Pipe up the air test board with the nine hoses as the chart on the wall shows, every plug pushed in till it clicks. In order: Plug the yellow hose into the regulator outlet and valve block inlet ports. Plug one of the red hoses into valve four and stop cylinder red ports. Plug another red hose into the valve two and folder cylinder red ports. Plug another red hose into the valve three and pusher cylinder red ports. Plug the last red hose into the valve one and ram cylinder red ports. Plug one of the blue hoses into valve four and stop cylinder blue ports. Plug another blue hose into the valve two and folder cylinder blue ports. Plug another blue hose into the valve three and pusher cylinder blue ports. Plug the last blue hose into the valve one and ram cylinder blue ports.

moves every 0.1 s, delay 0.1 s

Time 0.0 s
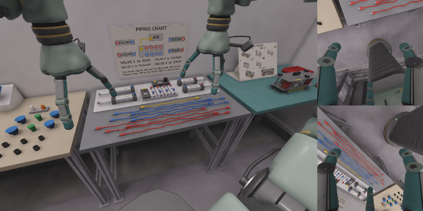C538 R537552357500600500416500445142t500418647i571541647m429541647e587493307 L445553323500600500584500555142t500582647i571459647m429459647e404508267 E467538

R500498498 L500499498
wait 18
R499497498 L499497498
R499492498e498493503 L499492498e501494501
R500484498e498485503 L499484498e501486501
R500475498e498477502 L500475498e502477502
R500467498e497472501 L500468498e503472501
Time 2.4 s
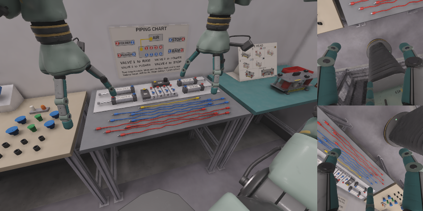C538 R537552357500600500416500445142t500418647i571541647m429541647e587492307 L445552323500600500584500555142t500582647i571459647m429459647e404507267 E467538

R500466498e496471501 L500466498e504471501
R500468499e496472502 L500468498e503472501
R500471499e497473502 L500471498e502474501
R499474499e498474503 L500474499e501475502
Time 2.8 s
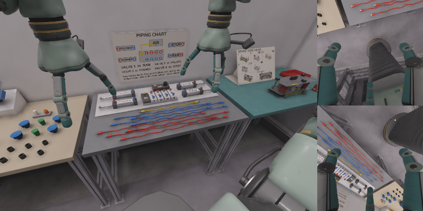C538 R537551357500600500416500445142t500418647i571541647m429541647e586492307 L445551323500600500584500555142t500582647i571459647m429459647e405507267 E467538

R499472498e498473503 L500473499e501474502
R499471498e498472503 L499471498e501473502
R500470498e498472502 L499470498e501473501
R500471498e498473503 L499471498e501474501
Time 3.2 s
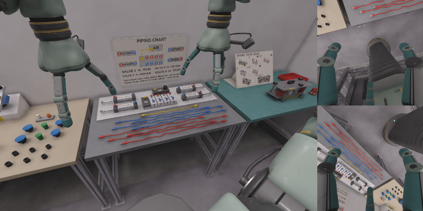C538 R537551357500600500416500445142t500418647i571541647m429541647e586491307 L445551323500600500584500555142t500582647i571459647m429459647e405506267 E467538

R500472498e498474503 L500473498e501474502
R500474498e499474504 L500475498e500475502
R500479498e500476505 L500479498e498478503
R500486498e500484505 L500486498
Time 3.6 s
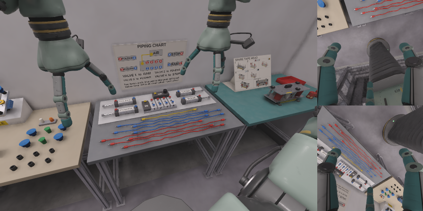C538 R537551357500600500416500445142t500418647i571541647m429541647e586492307 L445551323500600500584500555142t500582647i571459647m429459647e405507267 E467538

hold
hold
hold
hold
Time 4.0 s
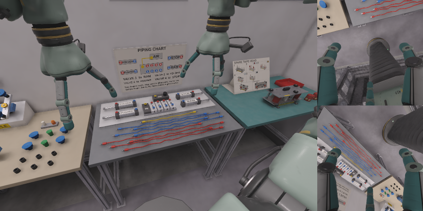C538 R537553357500600500416500445142t500418647i571541647m429541647e587493307 L445553323500600500584500555142t500582647i571459647m429459647e404509267 E467538

hold
hold
B501499500
B504495497
B511489493
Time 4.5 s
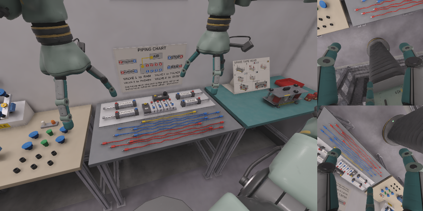C538 R537552357500600500416500445142t500418647i571541647m429541647e588493308 L445553323500600500584500555142t500582647i571459647m429459647e405508268 E467538

B518481489
B525474485
B531467481
B537461477
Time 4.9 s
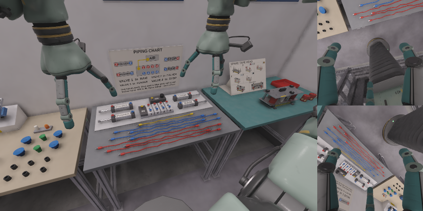C538 R537552358501600500416501445142t500418647i571541647m429541647e587493310 L445553324500600500584500555142t500582647i571459647m429459647e405509270 E467538

B541455474
B545451471
B548448469
B549446468
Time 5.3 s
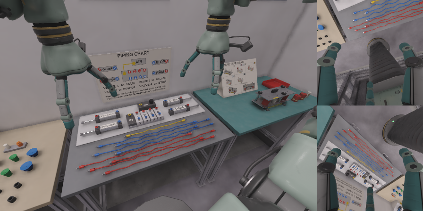C538 R537553358501600500416500445142t500418647i571541647m429541647e589493310 L445553323500600500584500555142t500582647i571459647m429459647e406508273 E467538

B550444468
B550445468
B549446469
B547449471
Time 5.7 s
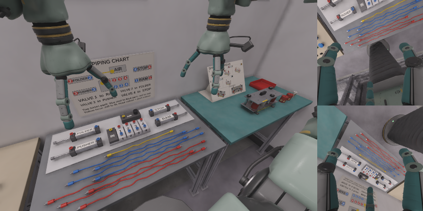C538 R537553357500600500416500445142t500418647i571541647m429541647e589493309 L446553323500600500584500555142t500582647i571459647m429459647e406508271 E467538

B544453473
B539458475
R498497495 B534463478
B529469482
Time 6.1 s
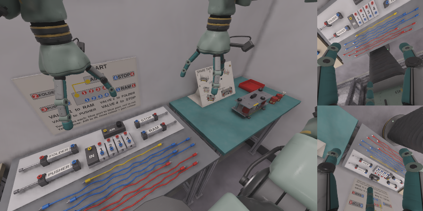C538 R537553357500600500416500445142t500418647i571541647m429541647e588493307 L445553322500600500584500555142t500582647i571459647m429459647e404508268 E467538

B523476486
B515484490
B508491495
hold
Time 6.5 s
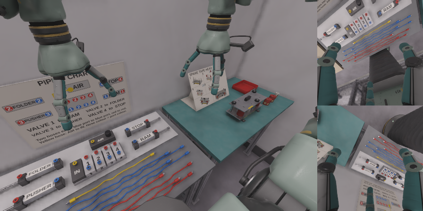C538 R537553356500600500416500445142t500418647i571541647m429541647e587493305 L445553322500600500584500555142t500582647i571459647m429459647e403508265 E467538

hold
hold
hold
hold
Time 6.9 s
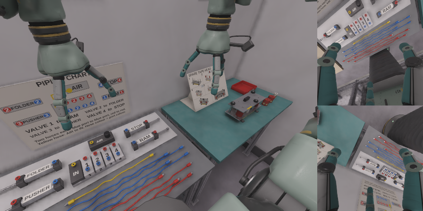C538 R537552357501600500416501445142t500418647i571541647m429541647e587493308 L445552323500600500584500555142t500582647i571459647m429459647e404508268 E467538

hold
hold
hold
hold
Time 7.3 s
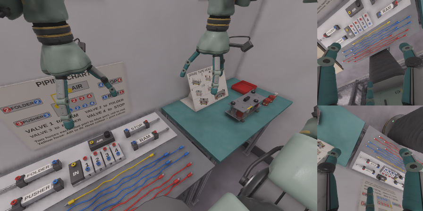C538 R537553357500600500416500445142t500418647i571541647m429541647e587493307 L445553323500600500584500555142t500582647i571459647m429459647e404508267 E467538

R499498496 E503501
L500499498 E521508
E551519
E584532
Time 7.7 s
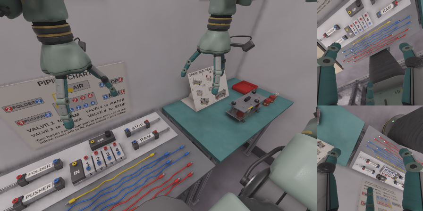C539 R541552356500600500414500448142t500418647i571541647m429541647e590493305 L449552325500600500586500552142t500582647i571459647m429459647e406508271 E469538

E606540
E608541
E589533
E556521
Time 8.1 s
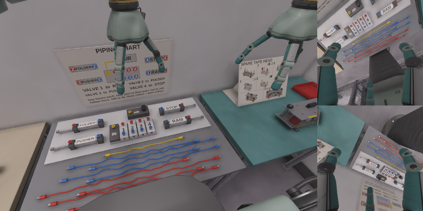C547 R587549330500600500401500486142t500418647i571541647m429541647e612490263 L490549337500600500599500514142t500582647i571459647m429459647e429505304 E492547

hold
hold
hold
hold
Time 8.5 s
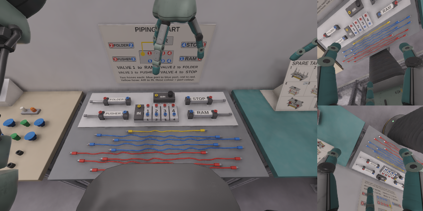C550 R600548317500600500400500500142t500418647i571541647m429541647e615489248 L505548338500600500600500500142t500582647i571459647m429459647e440504313 E500550

hold
hold
R499497499t500506500i495497500m505497500 L498498498t500494500i495503500m505503500
R499496499t500512500i490494500m510494500 L498497498t500488500i489506500m511506500
Rt500511500i490494500m510494500 Lt500489500i490506500m510506500
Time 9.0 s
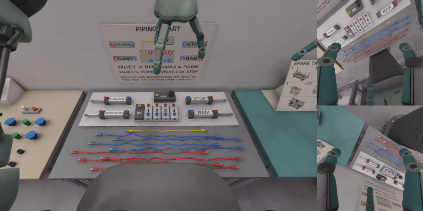C550 R600548317500600500400500500142t500420647i570540647m430540647e615489247 L505548338500600500600500500142t500581647i570460647m430460647e440504313 E500550

Rt500509499i491495499m509495499 Lt500491500i491505500m509505500
Rt500506500i491495500m509495500 Lt500494500i491506500m509506500
Rt500505500i490495500m510495500 Lt500495500i490506500m510506500
Rt500506500i490494500m510494500 Lt500495500i490505500m510505500
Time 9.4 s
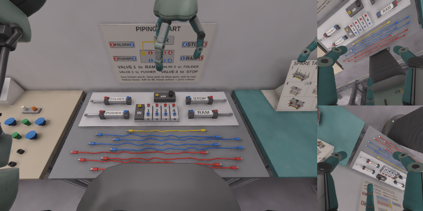C550 R601548317500600500400500500116t500433647i557533647m443533647e615488247 L505548338500600500600500500116t500567647i557467647m443467647e440504313 E500550

Rt500507500i490494500m510494500 Lt500493500i490505500m510505500
Rt500508500i490494500m510494500 Lt500492500i490506500m510506500
R498498498t500508500i490494500m510494500 Lt500492500i490506500m510506500
R498497497t500508500i490494500m510494500 L498498498t500492500i490506500m510506500
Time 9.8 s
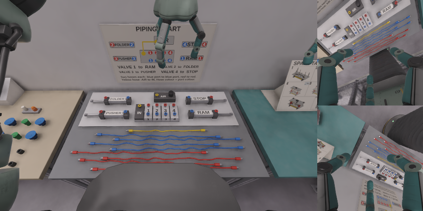C550 R601548317500600500400500500089t500442647i543525647m457525647e615488247 L505548338500600500600500500089t500558647i543475647m457475647e440504313 E500550

R497497497t500508500i490494500m510494500 L498498497t500492500i490506500m510506500
Rt500509500i489494500m511494500 Lt500491500i489506500m511506500
Rt500511500i489494500m511494500 Lt500490500i489506500m511506500
Rt500512500i489494500m511494500 Lt500488500i489506500m511506500
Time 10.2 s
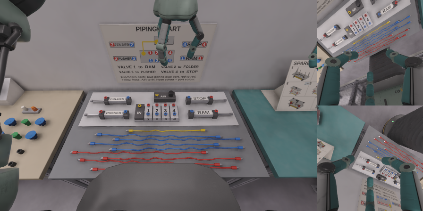C550 R600547316500600500400500500063t500453647i531518647m469518647e615488247 L505548337500600500600500500064t500547647i531482647m469482647e440503313 E500550

Rt500512500i489494500m511494500 Lt500488500i489507500m511507500
Rt500512500i489494500m511494500 Lt500487500i489506500m511506500
Rt500513500i495497500m505497500 Lt500487499i495503499m505503499
Rt500513500i496497500m504497500 Lt500487499i496503499m504503499
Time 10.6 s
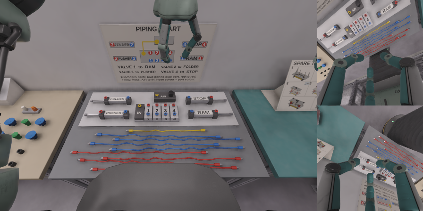C550 R600547316500600500400500500038t500466647i520512647m480512647e615488247 L505548337500600500600500500038t500534647i520488647m480488647e440503313 E500550

Rt500507500i498498499m502498499 Lt500493499i498501499m502501499
Rt500506497i489493495m511493495 L500500498499501499500t500495498i489506496m511506496
Rt500503500i499500500m501500500 L502501497499501498500t500499500i499501500m501501500
Rt500507498i493496497m507496497 L504502496498502496500t500497501e500503502
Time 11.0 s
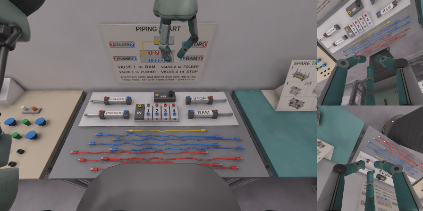C550 R600547316500600500400500500021t500478646i515508646m485508646e615488247 L505548337500600500600500500022t500522646i515491646m485491646e440503313 E500550

Rt500514494i486492491m514492491 L506503495498502495500i504498502m496498502e499503502
Rt500500501i501501500m499501500 L508504495497503493500t500497501e499503502
Rt500496503i508505504m492505504 L510505494496503492500t500491496i488506494m512506494e499505503
L512506493495503491500t500499500i500499500m500499500e498506503
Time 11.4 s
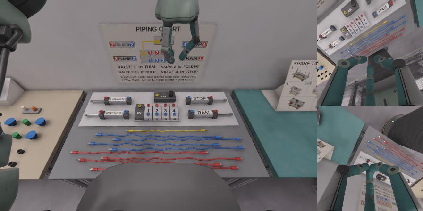C550 R600547316500600500400500500001t500488643i507503642m493503642e615488247 L507549336505600497600495498020t500520647i515491646m485491646e439504314 E500550

R499498498 L514505491494503489500e497507504
L517505489494502487500e496507504
L519504488493502486500e496509505
L521503487492501484500e496509505
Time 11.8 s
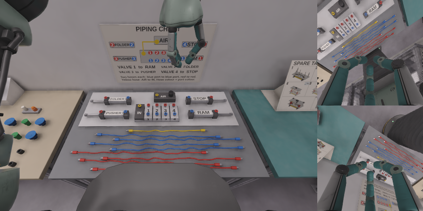C550 R600547316500600500400500500020t500482647i516509647m484509647e615488247 L513551333518598490598482495019t500518647i515491646m485491646e437507315 E500550

L524501486490501483500e495511505
L526499484489500481500e495512506
L528497483488498480500e494513506
L528493484486496479500e493514506
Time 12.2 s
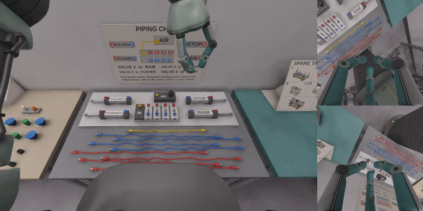C550 R600547316500600500400500500020t500482647i516509647m484509647e615488247 L522552329536591479593463497020t500518647i515491646m485491646e436510316 E500550

L529489485485494477500e492514506
L529485487483493476500e492516507
L530481489482490476500e491515506
L529477493480488476500e491518507
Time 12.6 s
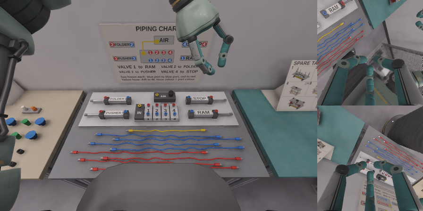C550 R600547316500600500400500500020t500482647i516509647m484509647e615488247 L533548324559574468580441511020t500518647i515491646m485491646e433514318 E500550

L528474497478485476500e491517506
L525472503477483476500e490518506
L523471510475480477500e490517505
L519471518473478478500e490518505
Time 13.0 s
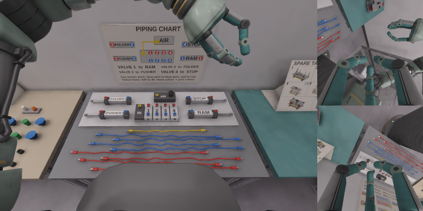C550 R600547316500600500400500500020t500482647i516509647m484509647e615488247 L544539323581547465558429539020t500518647i515491646m485491646e429518320 E500550

L515473525471476480500e490519505
L512477532470474482500e492519505
L508484537469472484500e493518505
L504492542468471487500e493516504
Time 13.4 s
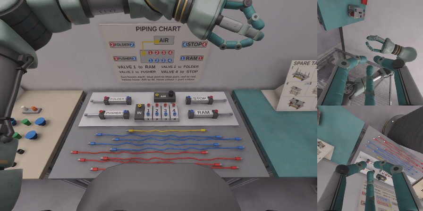C550 R600547316500600500400500500020t500482647i516509647m484509647e615488247 L549531331595520476531436570020t500518647i515491646m485491646e427522321 E500550

L499502546467470490500e493515503
L494513548467469494500
L489525548467468498500
L484536546467468501500
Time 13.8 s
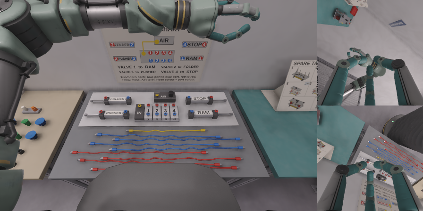C550 R600547316500600500400500500020t500482647i516509647m484509647e615488247 L550531349599504509493469595020t500518647i515491646m485491646e424528322 E500550

L479547542468468504500e497509502
L474557536468468508500e497510502
L467566529469468511500e497510502
L460572522470469515500e497507501
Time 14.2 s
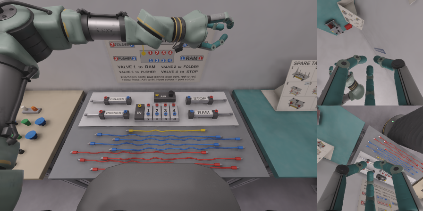C550 R600547316500600500400500500020t500482647i516509647m484509647e615488247 L544545363592515537463500593020t500518647i515491646m485491646e423530322 E500550

L452575516471469517500m499500500e496505500
L443575511472469519500e495506500
L433573507474469520500e491506499
L424569503475469521500e488506498
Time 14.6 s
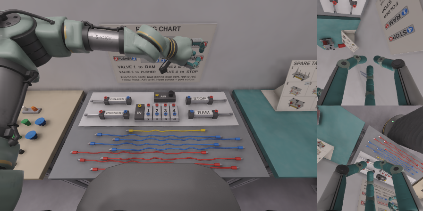C550 R600547316500600500400500500020t500482647i516509647m484509647e615488247 L527573371566550557428520566020t500518647i515491646m484491646e419533322 E500550

L417564499477470522500e484506497
L413559494479470523500e484508497
L411553488480472523500e482508496
L412546482482474523500e483510496
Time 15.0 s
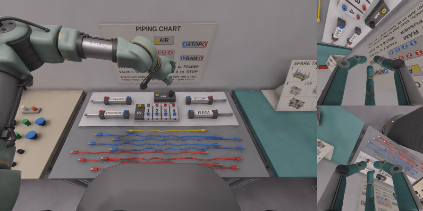C550 R600547316500600500400500500020t500482647i516509647m484509647e615488247 L499596370530577557406512533020t500518647i515491646m484491646e413536321 E500550

L414540477483476523500e482509495
L418533473484478523500e483509495
L422526470484481523500e487509496
L428520469485484523500e488507496
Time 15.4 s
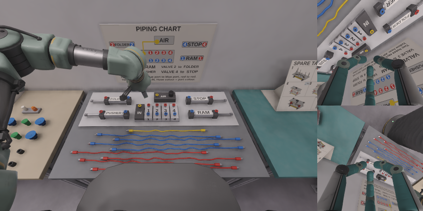C550 R600547316500600500400500500020t500482647i516509647m484509647e615488247 L470610363495590544401491506020t500518647i515491646m484491646e407539319 E500550

L433515468486486522500e488509496
L438512469487488521500e489508496
L442508470488490519500e487509495
L448504472488492518500e488506495
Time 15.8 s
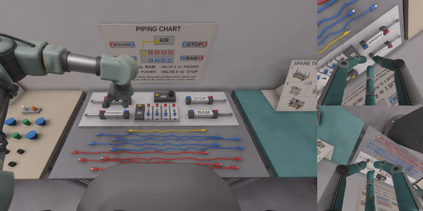C550 R600547316500600500400500500020t500482647i516509647m484509647e615488247 L450615353470591528405470495020t500518647i515491646m484491646e403541318 E500550

L452501474489494517500e488508495
L458500476490495515500e491508496
L462499478491496514500e491506496
L467498480492497512500e492505496
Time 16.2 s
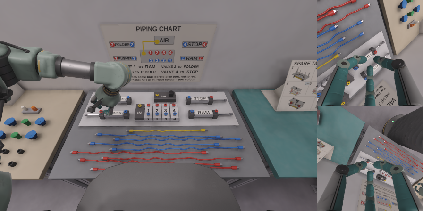C550 R601547316500600500400500500020t500482647i516509647m484509647e615488247 L431617343449585512414450493020t500518647i515491646m484491646e398543315 E500550

L471498482492498511500e494505497
L475497485493499510500e494505497
L479497487494500508500e494504497
L482497489495500507500e496504498
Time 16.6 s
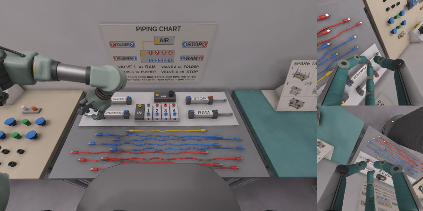C550 R601547316500600500400500500020t500482647i516509647m484509647e615488247 L422616337439579504421439496020t500518647i515491646m484491646e395544314 E500550

L485497491496500505500e496502498
L488498493497500504500e498503499
L492498495498500503500e500503500
L495499496
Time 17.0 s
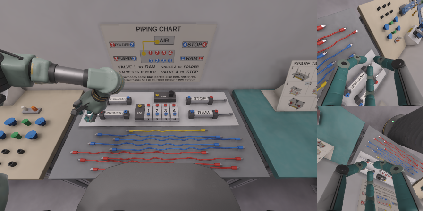C550 R600547316500600500400500500020t500482647i516509647m484509647e615488247 L417616335434575500425434499020t500518647i515491646m484491646e394545313 E500550

hold
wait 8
R499499498
R498500498501500501500
R498500497501500503500e502502499
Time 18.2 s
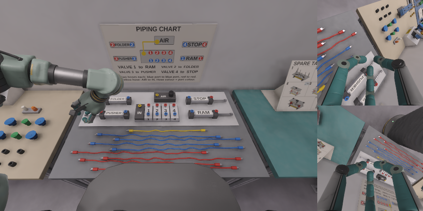C550 R600547316500600500400500500020t500482647i516509647m484509647e616488247 L416615334433575500425433500020t500518647i515491646m484491646e394545313 E500550

R497501496502500505500e503502497
R497502495502501506500e503503495
R496503495503501507500e505504493
R494503494504501509500e506506491
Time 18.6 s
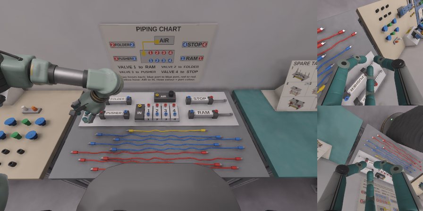C550 R600548316496600501400496500020t500482647i516509647m484509647e616489245 L416615334433575500425433500020t500518647i515491646m484491646e394545313 E500550

R493503494505501510500e507507488
R491504494506501512500e509508486
R490504494507502514500e510510485
R488503494507502516500e511512484
